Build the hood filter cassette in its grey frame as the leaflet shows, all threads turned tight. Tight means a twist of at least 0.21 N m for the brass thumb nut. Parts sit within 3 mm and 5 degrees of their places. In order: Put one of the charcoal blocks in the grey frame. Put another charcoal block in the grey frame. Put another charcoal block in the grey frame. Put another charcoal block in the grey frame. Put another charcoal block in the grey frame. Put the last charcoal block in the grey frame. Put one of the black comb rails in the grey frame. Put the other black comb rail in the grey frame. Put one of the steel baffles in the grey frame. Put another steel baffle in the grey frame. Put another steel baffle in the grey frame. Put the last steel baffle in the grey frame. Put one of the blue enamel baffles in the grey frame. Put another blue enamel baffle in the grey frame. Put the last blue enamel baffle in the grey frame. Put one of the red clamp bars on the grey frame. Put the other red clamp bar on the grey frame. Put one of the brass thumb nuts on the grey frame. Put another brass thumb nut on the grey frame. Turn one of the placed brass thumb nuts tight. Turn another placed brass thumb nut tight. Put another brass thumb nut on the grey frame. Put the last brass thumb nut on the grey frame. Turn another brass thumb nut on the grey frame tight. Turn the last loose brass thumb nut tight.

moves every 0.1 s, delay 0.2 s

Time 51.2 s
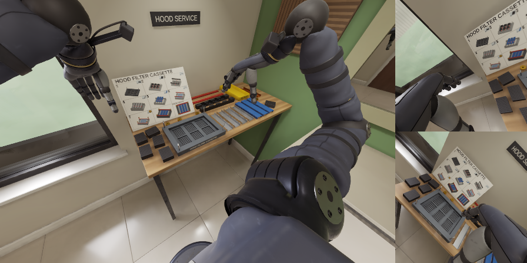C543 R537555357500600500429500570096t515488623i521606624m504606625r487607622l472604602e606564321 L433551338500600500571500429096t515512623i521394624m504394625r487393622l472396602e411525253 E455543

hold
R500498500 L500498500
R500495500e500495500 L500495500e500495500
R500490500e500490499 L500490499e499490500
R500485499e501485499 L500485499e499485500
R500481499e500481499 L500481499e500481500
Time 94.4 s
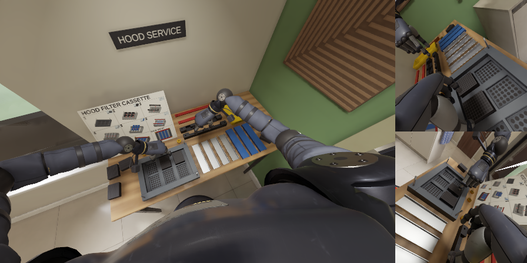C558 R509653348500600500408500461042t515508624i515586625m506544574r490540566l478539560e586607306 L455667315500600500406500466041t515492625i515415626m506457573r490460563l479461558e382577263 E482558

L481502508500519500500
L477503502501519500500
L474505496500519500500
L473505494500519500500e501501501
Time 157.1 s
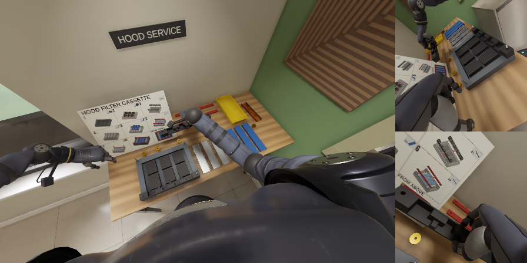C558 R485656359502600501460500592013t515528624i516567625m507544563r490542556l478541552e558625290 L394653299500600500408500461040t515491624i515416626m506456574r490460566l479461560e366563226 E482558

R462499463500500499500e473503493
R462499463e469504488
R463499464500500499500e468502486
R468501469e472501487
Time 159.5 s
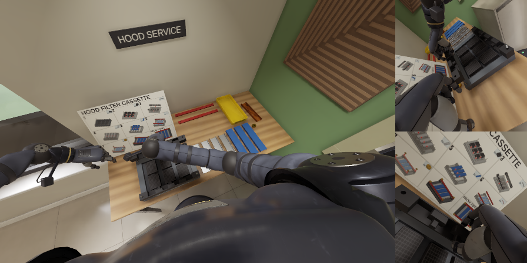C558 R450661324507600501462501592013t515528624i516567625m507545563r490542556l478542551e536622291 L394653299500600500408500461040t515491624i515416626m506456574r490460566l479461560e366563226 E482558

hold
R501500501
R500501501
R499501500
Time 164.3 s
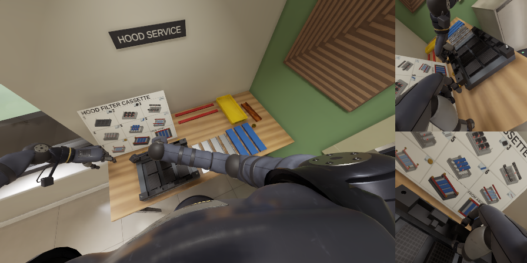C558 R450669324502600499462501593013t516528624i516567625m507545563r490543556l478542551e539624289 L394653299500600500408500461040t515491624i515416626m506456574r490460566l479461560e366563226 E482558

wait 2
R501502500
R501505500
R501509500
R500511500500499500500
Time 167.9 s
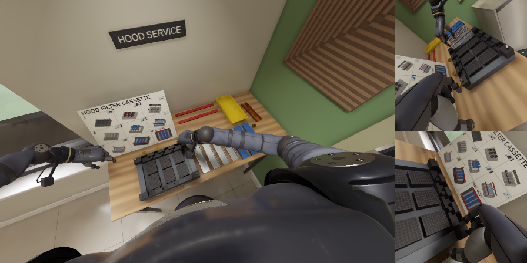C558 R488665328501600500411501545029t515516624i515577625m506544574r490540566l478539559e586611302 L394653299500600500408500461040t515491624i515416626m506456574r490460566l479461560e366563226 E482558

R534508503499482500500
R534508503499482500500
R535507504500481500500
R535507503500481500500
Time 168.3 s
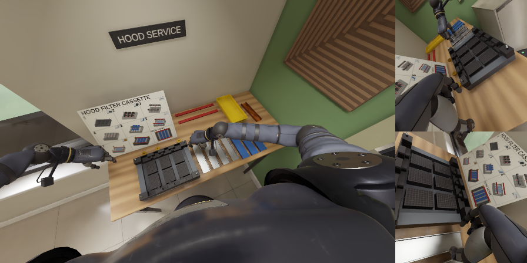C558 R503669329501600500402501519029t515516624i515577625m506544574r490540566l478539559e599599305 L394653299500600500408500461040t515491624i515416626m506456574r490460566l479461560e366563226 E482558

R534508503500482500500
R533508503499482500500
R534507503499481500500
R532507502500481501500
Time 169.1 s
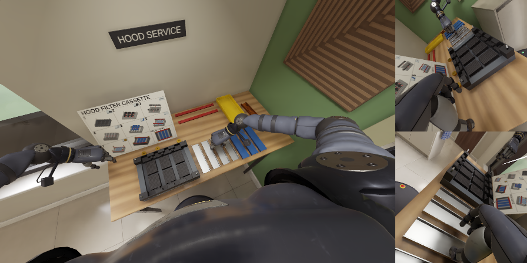C558 R530675332500600500405500468029t515516624i515577625m506544574r490540566l478539559e609587305 L394653299500600500408500461040t515491624i515416626m506456574r490460566l479461560e366563226 E482558

hold
hold
R500504500
R501508500500500499500
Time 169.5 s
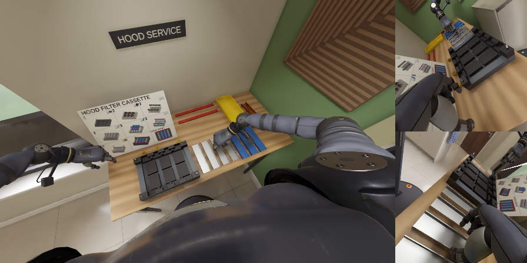C558 R534676332499600500408500461029t515516624i515577625m506544574r490540566l478539559e609587305 L394653299500600500408500461040t515491624i515416626m506456574r490460566l479461560e366563226 E482558

R501513500
R500515499
R500513499
R500508500t500505500i500496500
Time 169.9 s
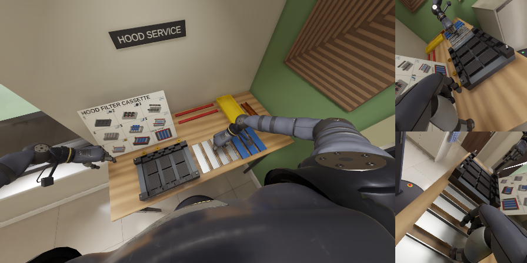C558 R534680332500600500408500461029t515516624i515577625m506544574r490540566l478539559e608589305 L394653299500600500408500461040t515491624i515416626m506456574r490460566l479461560e366563226 E482558

R500504500
Rt500505500i500495500
Rt500501500i500498500
Rt500505499i501494499m500500499r500500499l501500499
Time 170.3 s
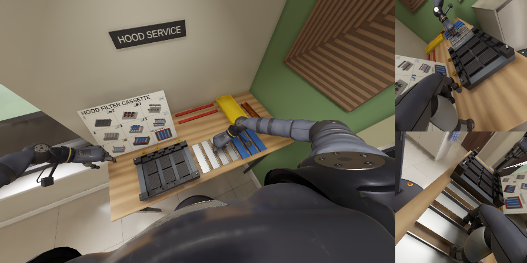C558 R534683332500600500408500461026t515519624i515575625m506544574r490540566l478539559e606591305 L394653299500600500408500461040t515491624i515416626m506456574r490460566l479461560e366563226 E482558

Rt500510498i501490498m500500497r500500497l501500497
Rt501511498i502489498
R500498500t501512498i501489498m500500497r500500497l501500497
R500489500m500500497r500500497l501501497
R499478500m500500497e508486503
R496466499m500500497r500500497l500500498
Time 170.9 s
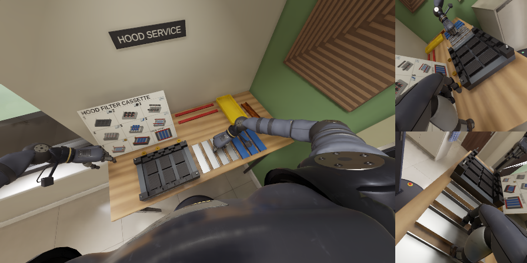C558 R534683332500600500408500461024t515520624i515574625m507544571r490540563l479539556e607591305 L394653299500600500408500461040t515491624i515416626m506456574r490460566l479461560e366563226 E482558

R490459496m500500497r500501497l500500498
R478465491
R467476487m500500497r500501498l500501498
R457486484
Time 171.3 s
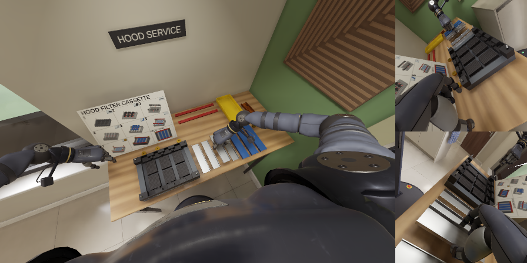C558 R532669331500600500408500461024t515520624i515574625m507544567r490540559l479540553e611584306 L394653299500600500408500461040t515491624i515416626m506456574r490460566l479461560e366563226 E482558

R451492482
R448494480m500501498r500501499l500501499e472513516
R448494480501500501500
R449494480
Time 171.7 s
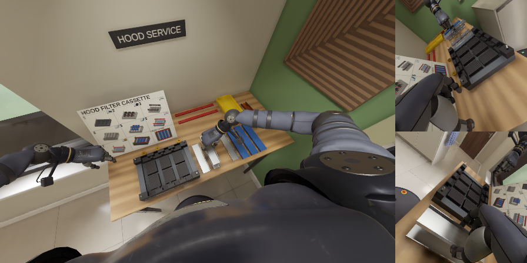C558 R515662325501600500408501461024t515520624i515574625m507544564r490541557l479541552e604587310 L394653299500600500408500461040t515491624i515416626m506456574r490460566l479461560e366563226 E482558

R450495480r499501499
R455497482
R463501485
R476508490
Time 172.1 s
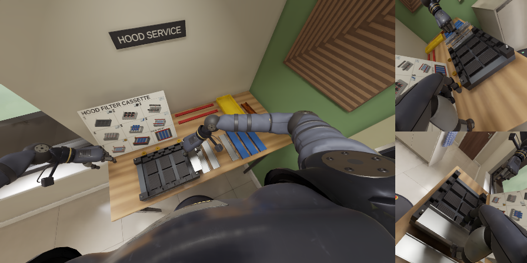C558 R492660316500600501408500461025t515520624i515574625m507545563r490542556l478541551e589594316 L394653299500600500408500461040t515491624i515416626m506456574r490460566l479461560e366564226 E482558

R488514495
R496513498
R500510500
R500505500
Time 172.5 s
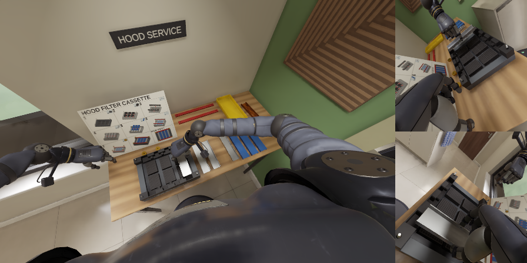C558 R481663311500600501408501461025t515520624i515574625m507545563r490542556l478542551e579599317 L394653299500600500408500461040t515491624i515416626m506456574r490460566l479461560e367564226 E482558

hold
hold
hold
R501500500503500501500
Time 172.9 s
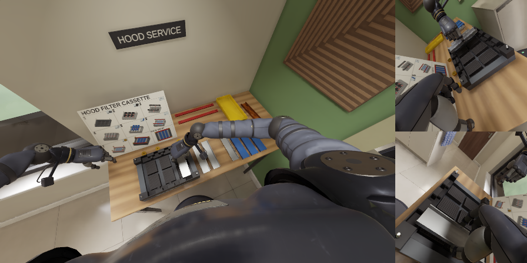C558 R480667311500600501408500461025t515520624i515574625m507545563r490542556l478542551e578601316 L394653299500600500408500461040t515491624i515416626m506456574r490460566l479461560e366563226 E482558

R501502500504499502500
R501504499503499502500
R501506499502500501500
R501505499
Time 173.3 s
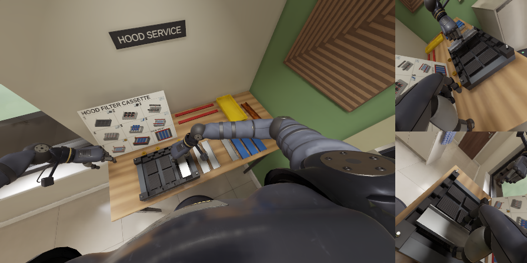C558 R480667311498600504408500460025t515520624i515574625m507545563r490542556l478542551e579601316 L394653299500600500408500461040t515491624i515416626m506456574r490460566l479461560e366564226 E482558

R501503499
R501503499498500500500
R502504500497500499500
R501504501497500499500
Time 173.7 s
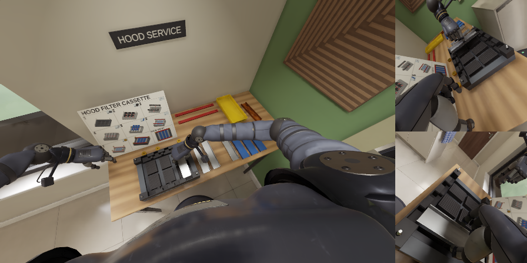C558 R480669311497600506408500460025t515520624i515574625m507545563r490542556l478542551e579602315 L394653299500600500408500461040t515491624i515416626m506456574r490460566l479461560e366564226 E482558

R500505502498500499500
R500506501499500499500
R500506500
R500506500
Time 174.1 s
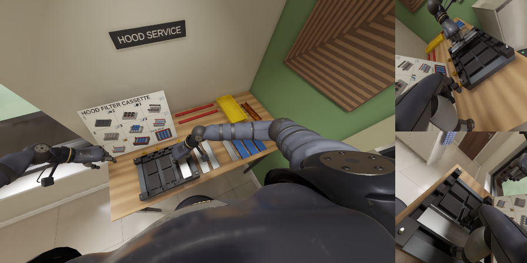C558 R481671311498600502408499461025t515520624i515574625m507545563r490542556l478542551e578602315 L394653299500600500408500461040t515491624i515416626m506456574r490460566l479461560e366564226 E482558

R500505500
hold
hold
hold
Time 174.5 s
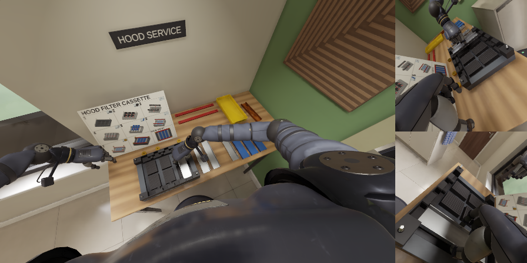C558 R481674311499600502408500460025t515520624i515574625m507545563r490542556l478542551e577603315 L394653299500600500408500461040t515491624i515416626m506456574r490460566l479461560e366564226 E482558

R500500499t500506499i501494499
Rt500501500i500499500
Rt500498500i500502500
Rt500498500i500502500
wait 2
R500493500t500499500m500499502r500499501l500499501
R501485500m500499506r501497503l501498503e503492507
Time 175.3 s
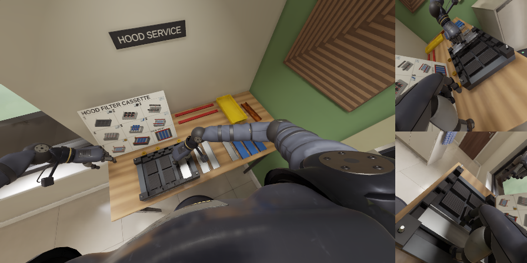C558 R481674311499600502408500460028t515517624i515576625m507545563r490542556l478542551e577603314 L394653299500600500408500461040t515491624i515416626m506456574r490460566l479461560e366564226 E482558

R503477501m500498507r500498506l501498505
R506474503t500498500i500502500m500499507
R513482505m500500505r500500503
R522496508499500500500m500501504r500500502l500500502
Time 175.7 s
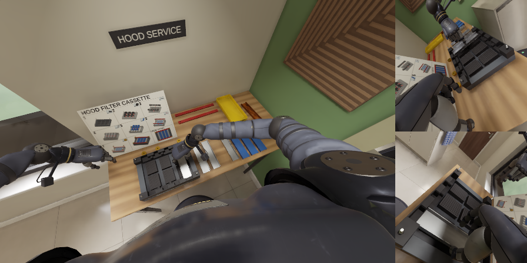C558 R481670311499600502408500461028t515517624i515576625m507544566r490540558l478540553e579600317 L394653299500600500408500461040t515491624i515416626m506456574r490460566l479461560e366563226 E482558

R531510511r500500502
R536520513499500499500r500500502l500500502
R537524514499500499500r500500502
R534522513r500500502l500500502
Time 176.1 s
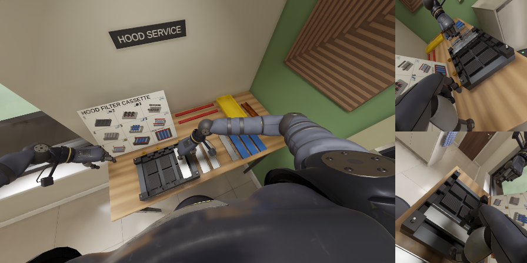C558 R490665315499600501408500461031t515515624i515578625m507544573r490540563l478539557e587596316 L394653299500600500408500461040t515491624i515416626m506456574r490460566l479461560e366563226 E482558

R525516509 L500500500
R515510506r500500501l501500501
R507505502
hold
